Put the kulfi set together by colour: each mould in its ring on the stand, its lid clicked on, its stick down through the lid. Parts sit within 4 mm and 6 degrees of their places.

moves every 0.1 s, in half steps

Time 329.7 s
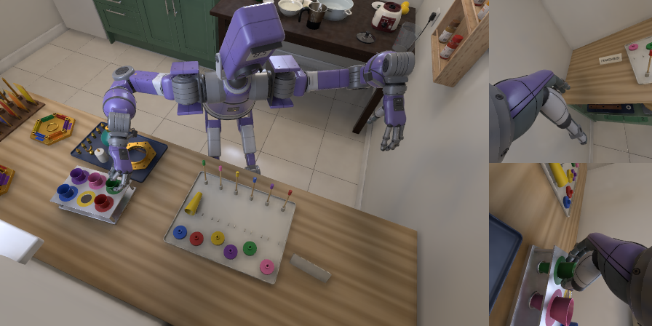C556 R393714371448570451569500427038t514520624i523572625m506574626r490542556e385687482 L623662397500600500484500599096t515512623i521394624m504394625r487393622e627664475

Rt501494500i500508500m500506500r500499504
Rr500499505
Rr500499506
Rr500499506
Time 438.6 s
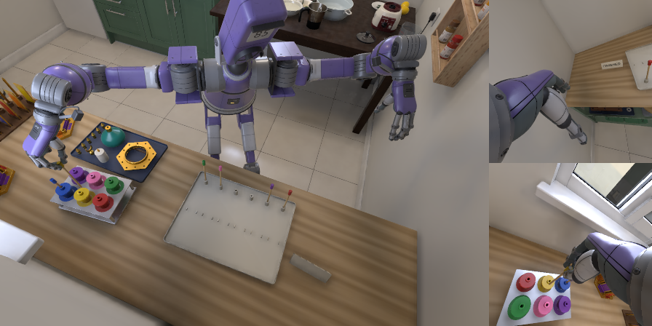C556 R374665359501600500440500420004t516537625i524557626m506555625r490540562e376655443 L623649397500600500484500599096t515512623i521394624m504394625r487393622e627652475

R498502492501500502500
R492504486
R492506486
R493506489498500501500
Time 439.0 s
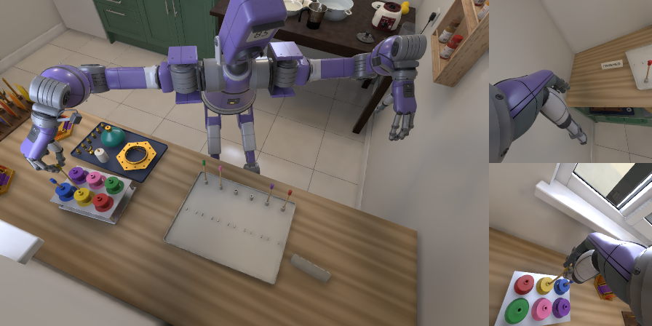C556 R373666357500600501440500420004t516537625i524557626m506555625r490540562e376655442 L623649397500600500484500599096t515512623i521394624m504394625r487393622e627652475

R496508493
R498508499
R500510500
R500510500
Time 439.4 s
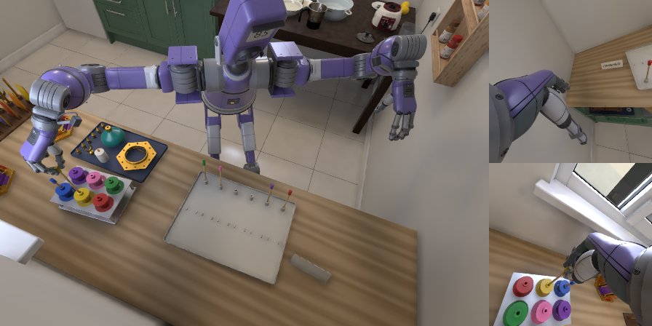C556 R372668356499600500440499420004t516537625i524557626m506555625r490540562e376655442 L623649397500600500484500599096t515512623i521394624m504394625r487393622e627652475

R500510500
R500508500
hold
hold
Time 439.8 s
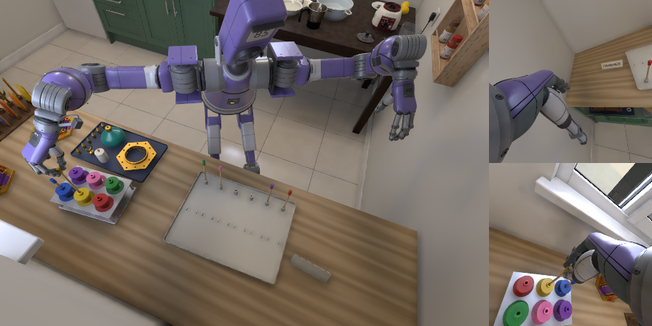C556 R372670356500600500440499420004t516537625i524557626m506555625r490540562e376655443 L623649397500600500484500599096t515512623i521394624m504394625r487393622e627652475

hold
R498522501
R497542503
R495556503
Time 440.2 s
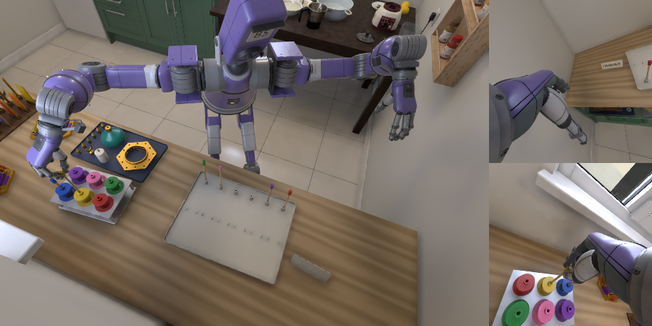C556 R372675357499600500440499420004t516537625i524557626m506555625r490540562e376655445 L623649397500600500484500599096t515512623i521394624m504394625r487393622e627652475

R495556503
R495558503e497510519
R495558503
R494552502
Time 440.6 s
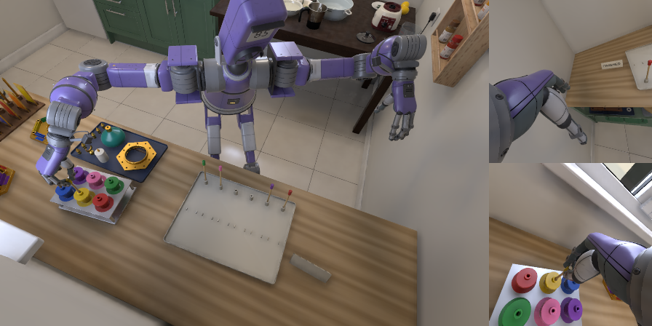C556 R371688357499600500440499420004t516537625i524557626m506555625r490540562e375657450 L623649397500600500484500599096t515512623i521394624m504394625r487393622e627652475

R496544501
R498530501
R499520502
hold
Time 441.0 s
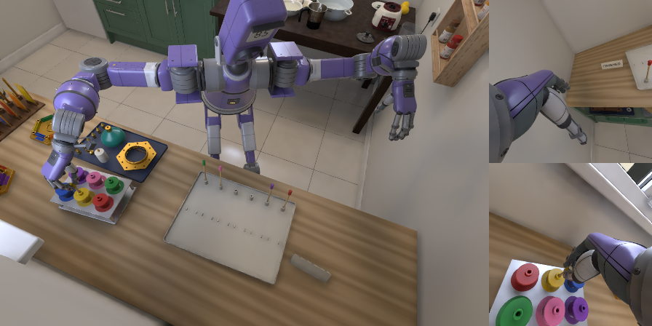C556 R370694357500600500440499420004t516537625i524557626m506555625r490540562e375657452 L623649397500600500484500599096t515512623i521394624m504394625r487393622e627652475

R500504500
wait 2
Rt500503499
R500500500t500501500i500499500
Rt500499500i500501500m500501500
Rt500498500i500502500m500502500
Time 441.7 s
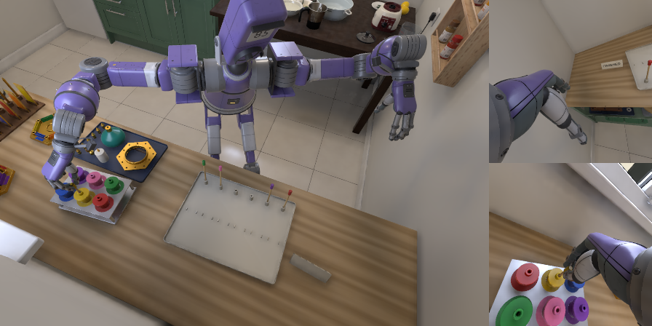C556 R370694357500600500440499420006t515536625i524557626m506556625r490540562e375657452 L623649397500600500484500599096t515512623i521394624m504394625r487393622e627652475

Rt500498500i500502500m500503500
Rt500497500i500503500m500503500
Rt500495500i500506500m500506500r500500501
Rt500491499i500509499m500510500r500500502
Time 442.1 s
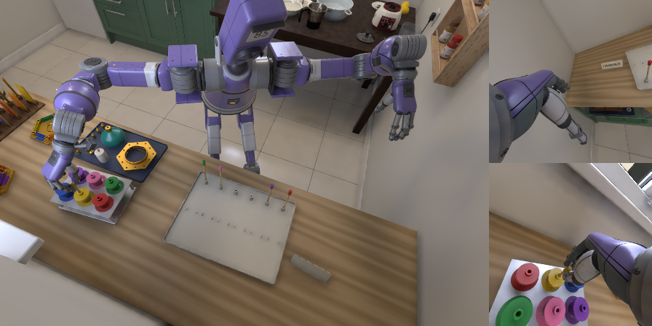C556 R370694357500600500440499420014t515532625i524562626m506561625r490540563e375657452 L623649397500600500484500599096t515512623i521394624m504394625r487393622e627652475

Rr500500503
Rt500495500i499505500
hold
Rr500500501
Ri500499500
hold
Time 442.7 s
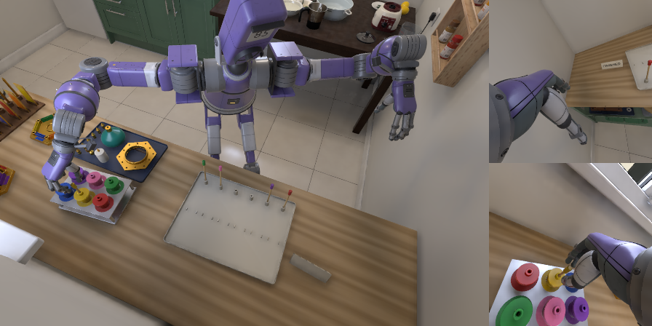C556 R370694357500600500440499420028t515525625i523568626m506568625r490540566e375657452 L623649397500600500484500599096t515512623i521394624m504394625r487393622e627652475

R500494500
R500472500500496500500
R506450500500492500500
R537446500500488500500
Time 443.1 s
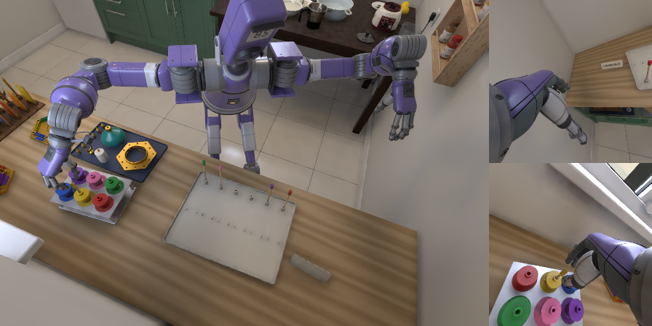C556 R371687357500600499443499418027t515525625i524568626m506568625r490540566e375657451 L623649397500600500484500599096t515512623i521394624m504394625r487393622e627652475

R572458499502486499500
R597476499502484499500
R608490500500484500500
R614498500500486500500
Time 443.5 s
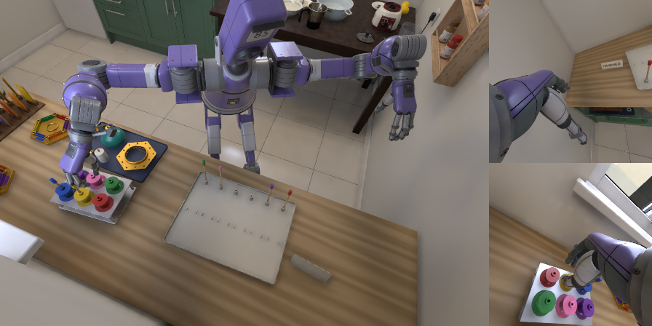C556 R389682357499600500452499412027t515525625i524568626m506568625r490540566e375656447 L623649397500600500484500599096t515512623i521394624m504394625r487393622e627652475

R614498500500486500500
R616498500502486499500
R614498500502486499500
R612498499500484500500
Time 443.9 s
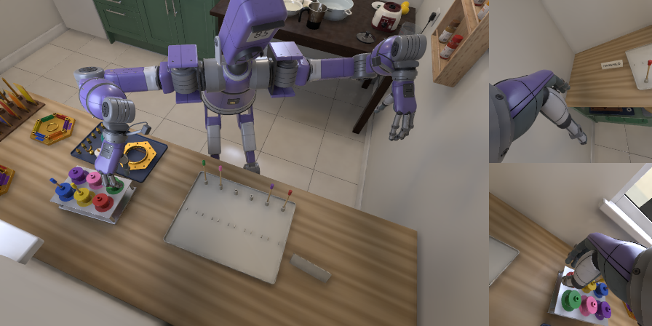C556 R417682358499600500463499407027t515525625i524568626m506568625r490540566e377655436 L623649397500600500484500599096t515512623i521394624m504394625r487393622e627652475

R613498498499484498500
R614500500501486498500e526488420 Le502500499
R614500500502486499500
R614496500500484500500
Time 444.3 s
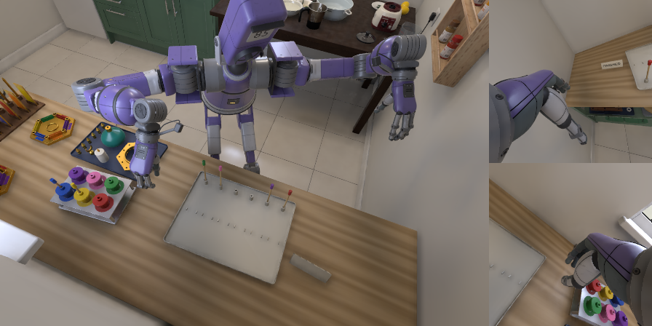C556 R439681358499600500472499404027t515525625i524568626m506568625r490540566e383652419 L623649397500600500484500599096t515512623i521394624m504394625r487393622e627652474

R612498501500486500500
R616498500499486498500e561484413
R613498498501484498500e569482417
R614498500502484499500e578484419
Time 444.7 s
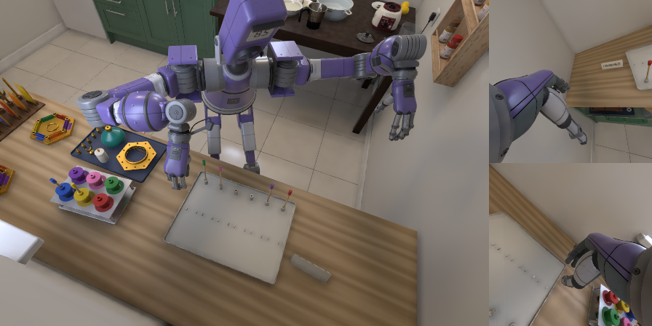C556 R466681358499600500484500401027t515525625i524568626m506568625r490540566e396649400 L623649397500600500484500599096t515512623i521394624m504394625r487393622e627651475

R612498501500486500500e584484426
R616498500500486500500e589484430
R612498499499486498500e588490441
R612498501499486498500e592486450
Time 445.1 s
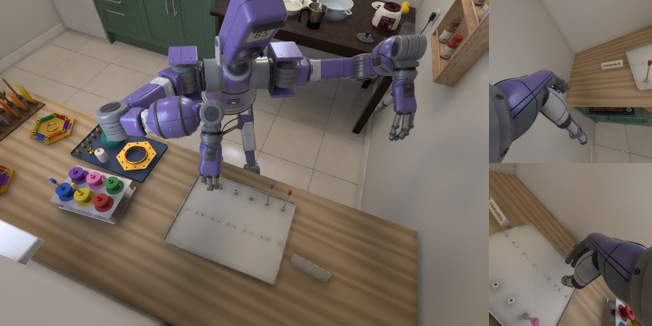C556 R491681358499600500495500400027t515525625i524568626m506568625r490540566e415646385 L623649397500600500484500599096t515512623i521394624m504394625r487393622e627652474

R612498501500484500500e592466463
R612498501500484500500e594466471
R612498501499486498500e595482475
R612498499499486498500e596490480
